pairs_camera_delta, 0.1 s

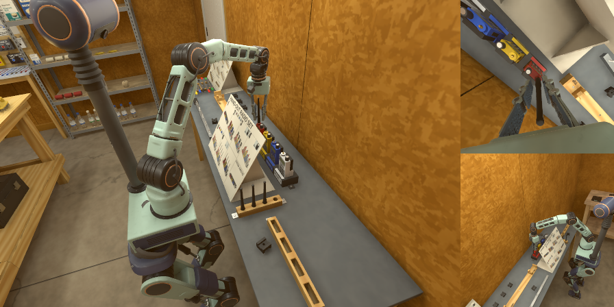R 139 -182 1149, 8 78 61, -97 -8 24, 26. Base. Camera 1590, -9 -79 -61

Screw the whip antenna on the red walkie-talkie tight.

position x=-1 y=+0 z=+0 rotation rx=-0.2 ry=-1.6 rz=-1.2 | base forward=+0 left=+0 turn_left=+0.0
